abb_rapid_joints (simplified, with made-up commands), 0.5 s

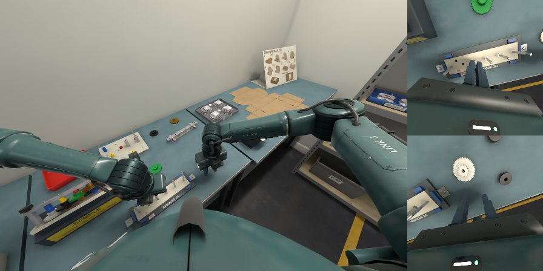R joints 83 22 -108 99 -100 71 -124, 413 -55 38, 0 0 -100, 39 -92 0, 33. L joints 92 42 -119 137 -124 75 -68, 318 151 77, 24 4 -97, 16 -99 0, 4. Torso joints 431. Base. Camera 111 -6 543, 71 -5 -70, -7 -100 0
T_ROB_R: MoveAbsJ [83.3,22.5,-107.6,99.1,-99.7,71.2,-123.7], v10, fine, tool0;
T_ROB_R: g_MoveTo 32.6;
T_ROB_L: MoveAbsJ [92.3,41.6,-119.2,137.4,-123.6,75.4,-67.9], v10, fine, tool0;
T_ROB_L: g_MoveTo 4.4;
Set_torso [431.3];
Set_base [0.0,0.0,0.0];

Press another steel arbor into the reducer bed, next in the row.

T_ROB_R: MoveAbsJ [83.2,22.4,-107.6,99.0,-99.8,71.2,-123.7], v10, fine, tool0;
T_ROB_L: MoveAbsJ [91.4,41.9,-120.1,137.0,-125.4,73.9,-69.7], v20, fine, tool0;
T_ROB_L: g_MoveTo 0.0;
Set_base [0.1,0.0,0.0];
